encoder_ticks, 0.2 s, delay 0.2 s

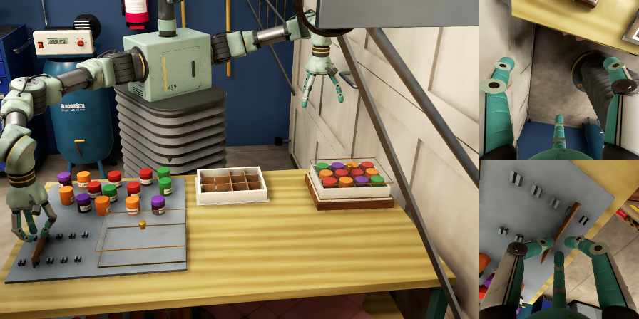R joints 98 72 -110 55 -110 98 -105, 438 -668 67, 0 0 -100, -54 -84 0, 22, tips 0 -19 147, 16 10 147, -16 10 147. L joints 115 51 -100 97 -114 120 -73, 490 305 235, 0 0 -100, 22 -98 0, 142, tips 0 82 147, 71 -41 147, -71 -41 147. Torso joints 286. Base. Camera 1525 -884 769, -69 56 -45, 63 78 0
3169,2865,794,2674,791,3162,850,22,0,-19,147,16,10,147,-16,10,147,3351,2629,907,3150,746,3409,1220,142,0,82,147,71,-41,147,-71,-41,147,286,0,0,2048

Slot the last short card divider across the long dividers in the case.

3169,2867,794,2683,789,3161,857,22,0,-19,147,16,10,147,-17,10,146,3351,2629,907,3150,746,3409,1220,142,0,82,147,71,-41,147,-71,-41,147,286,0,0,2048
